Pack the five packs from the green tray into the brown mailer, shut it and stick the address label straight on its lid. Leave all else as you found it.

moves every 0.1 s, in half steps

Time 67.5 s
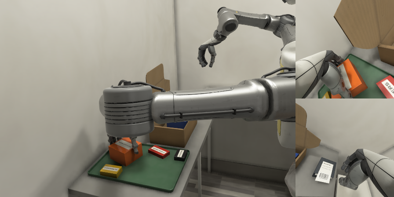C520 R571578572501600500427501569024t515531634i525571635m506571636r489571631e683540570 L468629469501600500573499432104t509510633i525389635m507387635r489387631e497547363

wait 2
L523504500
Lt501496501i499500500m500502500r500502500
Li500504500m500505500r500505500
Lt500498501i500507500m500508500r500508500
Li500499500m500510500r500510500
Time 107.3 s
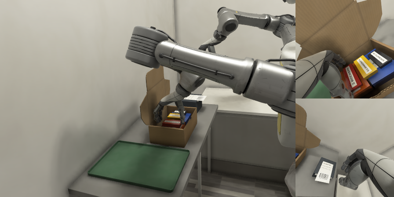C520 R571578572501600500427501569024t515531634i525571635m506571636r489571631e683540570 L516618500500600501592501461089t510502634i525396635m507397636r489396632e508524419

L508462497
L506472499m499500500
L507488500
hold
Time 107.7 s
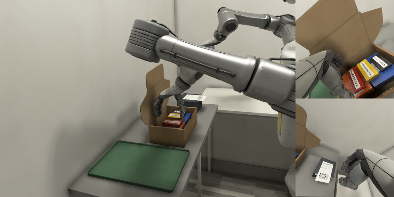C520 R571578572501600500427501569024t515531634i525571635m506571636r489571631e683540570 L516612500500600501592501461089t510502634i525396635m507397636r489396632e509520417

L508500497
L508500497
hold
hold
R494500501499498506500 L506482499t501497500i500504500m500503500r500502500
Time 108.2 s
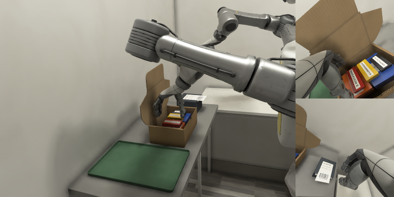C520 R571578572501600500427501569024t515531634i525571635m506571636r489571631e683540570 L516612500500600500592500461089t510502634i525396635m506397636r489396632e509520417

R466500491496494505500 L507458496t501493500i500508500m500507500r500506500
R432500479493488504500 L502436480t502490500i500510500m500509500r500509500
R408502470492482503500 L497426462502498496500t502489500i500511500m500511500r500510500
R396502466492480503500 L491422440503500493500t502489500i500511500m500511500r500510500
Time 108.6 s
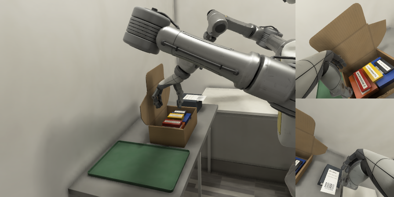C520 R558579568501600496422503562024t515531634i525571635m506571636r489571631e664553577 L515600496500600501592500461069t512492634i525407635m506406636r489404632e509513409

R394500463490480504500 L486424421505500492500t502489500i500511500m500511500r500511500e476498406
R394498463490480504500 L485424415505500492500t502489500i500511500m500511499r500511500
R394500463490480504500 L476426421504500491500t502490500i500511500m500511499r500511500
R397498463489480505500 L450440446504500488500t501491500i500511500m500511500r500511500
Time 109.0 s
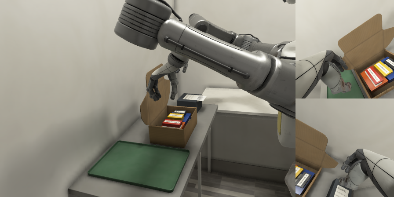C520 R532580559502599489412508548024t515531634i525571635m506571636r489571631e638561579 L509582478506600506592497461039t514477634i525423635m506422635r489420632e508505385

R404500464492482505500 L422460478504500488500t501491500i500505500m500506500
R424500470494486506500e373538467 L412488510505500490500i500505500m500504500r500506499
R450498480496490505500e398530469 L422510535505500492500t500498500m500503500r500504499
R476498489496494505500 L445516537501500494500t500502500i500501500m501500500r500503500
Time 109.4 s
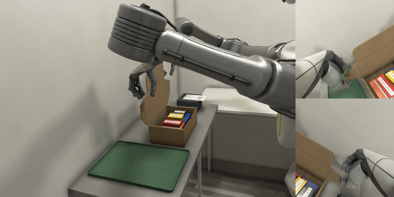C520 R517581555503599485408509539024t515531634i525571635m506571636r489571631e622564575 L491580482513599508592491461026t515471634i525429635m506428635r489428631e506511375

L468514527501500497500t500497499i500503499m500501499
L490508514t500500501i500501500m500501500
L505504504t499500500m500500501
Lt500496499i499502500m500501500
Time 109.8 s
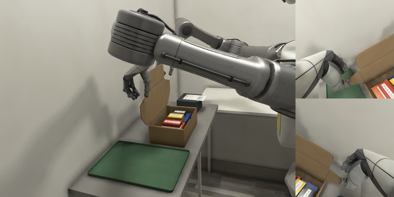C520 R517581555502599484408508539024t515531634i525571635m506571636r489571631e621564575 L486581484514599509592491462026t515471634i525430635m506428635r489429632e504513378

Lt500498500i500499500m500501500
R505496485 L515506498
R505508482501496502500 L518516498t500501501
R505520478 L519526500
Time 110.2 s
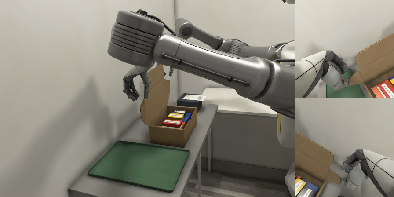C520 R517583555502599484408508539024t515531634i525571635m506571636r489571631e622565575 L486583485513599509592491462024t515469634i525429635m506429635r489429632e504514378

R505530478500496500500 L520536502
R505534478 L520540502
R503530479501496502500 L520538502
R504524481 L519530500
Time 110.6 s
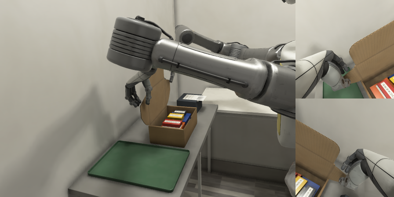C520 R517590554503599483409509539024t515531634i525571635m506571636r489571631e623568575 L487590485513599509592491462024t515469634i525429635m506429635r489429632e503517380

R505510482 L518518498
R505500482 L517508497
hold
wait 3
R504494483
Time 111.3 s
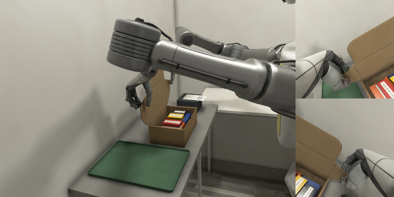C520 R517592553503599484409509539024t515531634i525571635m506571636r489571631e623570575 L488592485513599509592491462024t515469634i525429635m506429635r489429632e502517380

R503492482 L514504496
hold
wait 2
Rt500501500i500499500m500498499r500498500 Lt500498500i500501500m500501500r500502500
Rt501505500i500496500m500494499r500495500 Lt501495500i500505500m500505500r500506500
